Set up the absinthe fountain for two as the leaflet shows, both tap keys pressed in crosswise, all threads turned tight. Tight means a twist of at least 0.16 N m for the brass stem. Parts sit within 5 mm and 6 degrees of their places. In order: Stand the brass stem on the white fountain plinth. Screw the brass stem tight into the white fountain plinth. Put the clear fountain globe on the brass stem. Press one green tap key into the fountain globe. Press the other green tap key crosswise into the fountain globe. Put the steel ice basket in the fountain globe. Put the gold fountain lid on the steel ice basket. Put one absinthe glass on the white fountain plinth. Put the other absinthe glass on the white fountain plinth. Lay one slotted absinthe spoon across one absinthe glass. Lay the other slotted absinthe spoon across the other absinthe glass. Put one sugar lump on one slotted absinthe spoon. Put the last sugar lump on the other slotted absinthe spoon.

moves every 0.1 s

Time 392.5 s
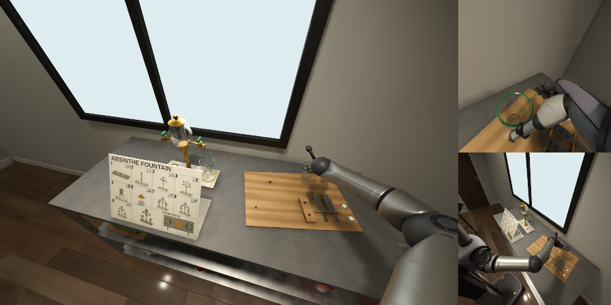C541 R602635379492582557599501513080t513490603i518589604m503590605r489590602e594576280 E500541

R497520514
R497519513
R497517512
R497512508
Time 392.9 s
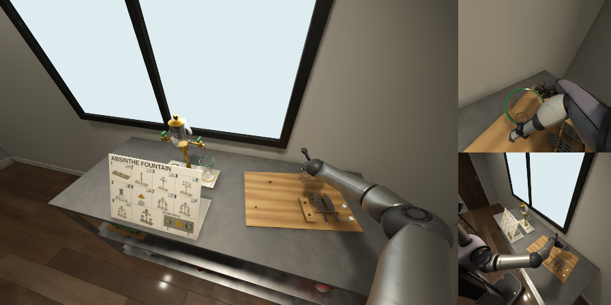C541 R601641383492582557599501514080t513490603i518589604m503590605r489590602e589579285 E500541

hold
R499502501
Rt499503501i500496501m500496500r500496500
Rt499511501i500488501m500488500r500488500
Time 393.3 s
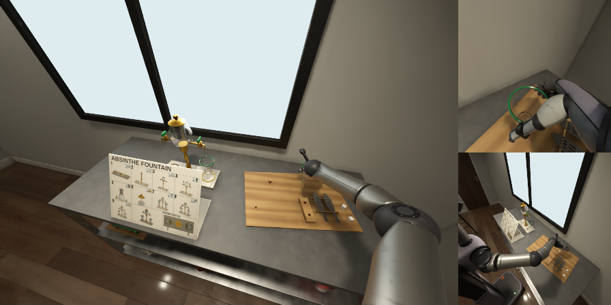C541 R601644385492582557599501513080t513490603i518588605m503589605r489590602e588580287 E500541

R499499499t499500500i500497501
Rt500501500m500499500r500494500
R499498499t500506502i500499501m500503500
Rt500515503i499492502m500501500
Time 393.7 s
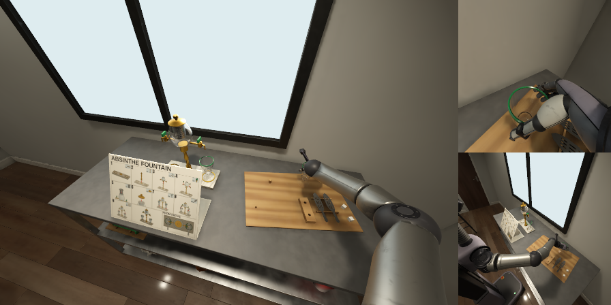C541 R601644385492582557599501513079t513492604i518586605m503582606r489580602e588580287 E500541

Rt500519503i499488502m500497500
Rt500517502
R500500500t500516502i499487502m500497500r500499500
hold
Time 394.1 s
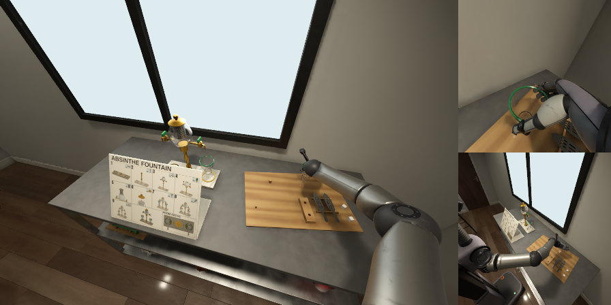C541 R601643385492582557599501513070t513499605i518583606m503579605r489579602e588580287 E500541

Rt500512502
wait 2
R500494499
R499488499
R499482500
